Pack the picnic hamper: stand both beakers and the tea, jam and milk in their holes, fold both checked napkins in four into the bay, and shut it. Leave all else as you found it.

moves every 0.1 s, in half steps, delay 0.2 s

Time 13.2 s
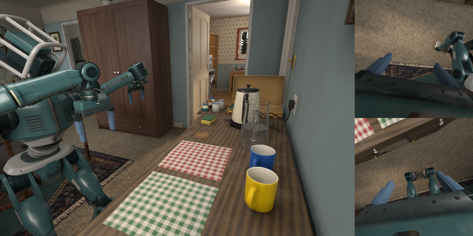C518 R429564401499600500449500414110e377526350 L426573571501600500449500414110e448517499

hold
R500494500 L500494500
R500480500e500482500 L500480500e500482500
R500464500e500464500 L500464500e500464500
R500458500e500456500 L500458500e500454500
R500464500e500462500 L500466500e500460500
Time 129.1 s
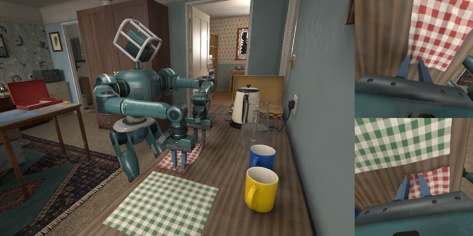C518 R500600400499600500408500540025e431541429 L524599449500600500409500540025e542540522

hold
R500498500 L500498500
R500492500 L500492500
R500466502 L500464500
R498440502500502500500 L500436504500498500503
R498440502500512500500 L501436512496486498500
R496460502500524500500 L502460522494474498500
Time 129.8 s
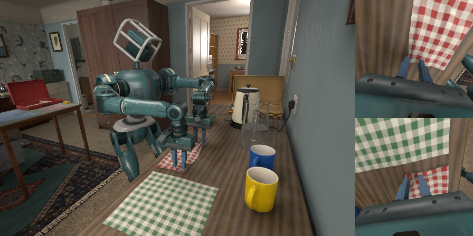C518 R500596400500600500408500540025e430538428 L524594449500600500408500540025e542537522

R496480500500532500500 L504480526494466498500
R494490500500536500500 L504488530494464498500
R494494502500538500500e492490497 L504490532494462496500e522488535
R494496502500538498500 L504492534494460496500e522488535
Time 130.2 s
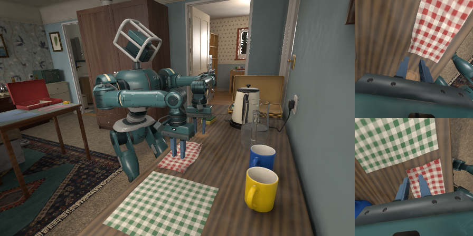C518 R499588400499600500417500556025e429535428 L524586454501600496403502522028e547534528

R494496502500538498500 L504492534494460498500e520490533
R494496502500536500500 L504492532494462498500e518490533
R496494502500536500500 L504490532492462497500
R494494502500538500500 L504490534492462497500
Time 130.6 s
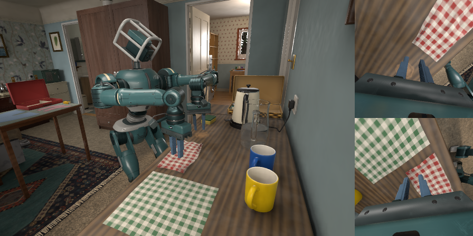C518 R498587401500600500435500576025e427534427 L525584460505600492400504494028e551532535

R494494500502538500500 L504492534494462498500
R494496502502536500500 L504492534494462498500
R494496502500536500500 L506492534494462498500
R494496502500538500500 L506490534494460498500
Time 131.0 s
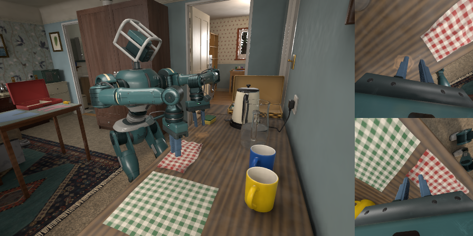C518 R497586401500600500458500591025e426533427 L526583467510599488406505467028e555531542

R494494500500538500500 L504490534494460496500
R494496500500536500500 L504490534494462496500
R494494502500536500500 L504492534494462496500
R496496502500538500500 L504492534492462499500e508488528
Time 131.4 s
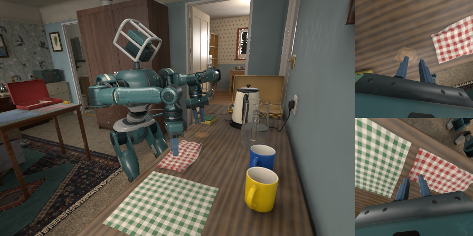C518 R495585401500600500484500599025e424533427 L527581475516598487419505441028e557529548

R496494502500538498500 L504492534492462499500
R494494502500536498500 L506490536494462498500
R494494500500536500500 L505492536494462496500
R494496500500538500500 L504492532494464496500
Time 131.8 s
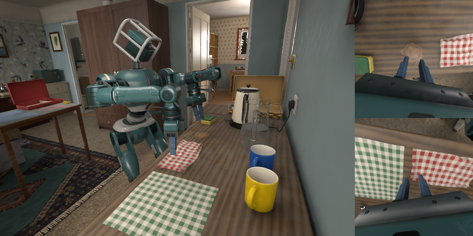C518 R494584402500600500511500599025e423532426 L528579482521597486439502421028e558527553

R494496502500538500500 L503494520496476498500
R494496502500534500500
R496498502500522500500
hold
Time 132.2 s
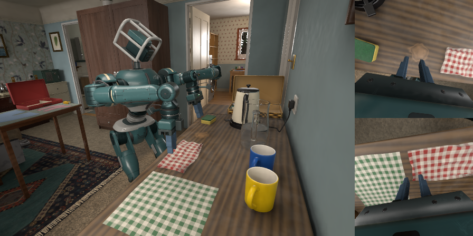C518 R493583402500600500537500593025e422531426 L529577487525596487456499410028e559527556

R500500500
hold
R502506500
R502540500
R502578502502500500500
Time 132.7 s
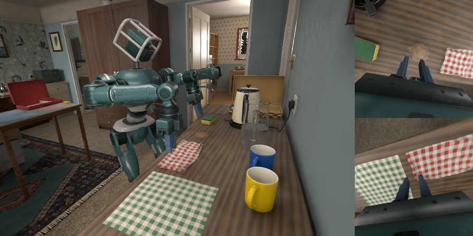C518 R493582402500600499543501590025e421532426 L529577487525596487456500410028e559527555

R502592502
R502580500
R502556500
R500532500
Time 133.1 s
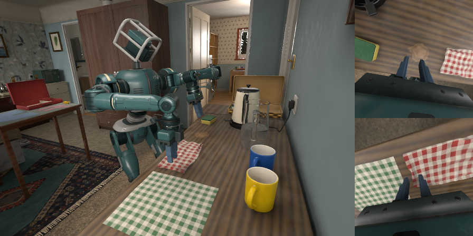C518 R493597403500600501543500590025e422539425 L529577487525596488456500410028e559527555

R500514500
hold
hold
R500506504500498502494
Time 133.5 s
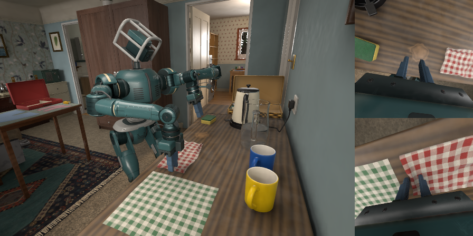C518 R493603403500600500543500590025e422541425 L529577487525596487456500410028e559527555

R502506506500498502488
R505506508
R502506506500500500492
R502506506
R502506506500502500495
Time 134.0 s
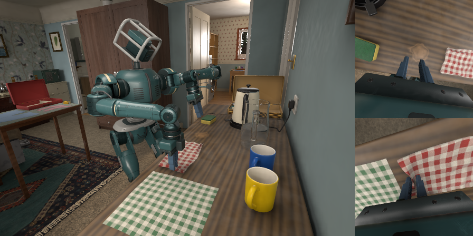C518 R494603404500600501543500590009e422541425 L529577487525596487456500410028e559527555

R503506508
R503506508
R502506506
hold
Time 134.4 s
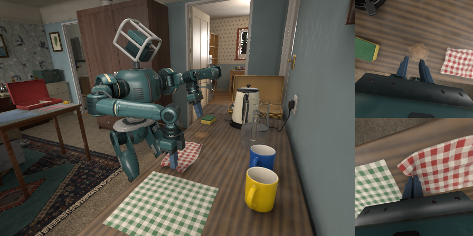C518 R494603405500600500544500590002e422541425 L529577487525596487456500410028e559527555

hold
hold
R500494506
R503478510
R507448518e500466502
